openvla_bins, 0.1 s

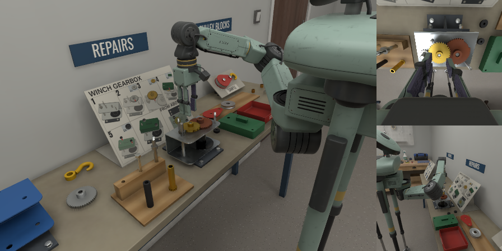R 4 -62 846, 6 88 47, 66 -39 65, 32. Base. Camera 536, -5 -88 -47

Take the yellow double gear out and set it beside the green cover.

129 136 131 128 128 128 68 128 128 128
